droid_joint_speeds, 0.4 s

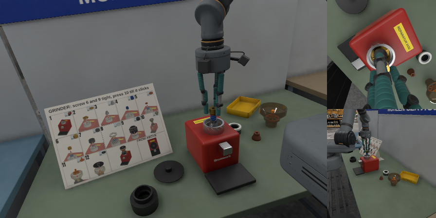R joints 24 -73 23 113 -13 51 -66, 421 186 222, 0 0 -100, 98 21 0, 31. Torso joints 835. Base. Camera -139 465 542, 88 -18 -44, -25 -96 -12

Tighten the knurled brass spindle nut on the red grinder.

[-0.02, 0.02, -0.01, 0.01, -0.01, -0.01, -1.91, 0.89, 0.000, 0.000, 0.000, 0.000]
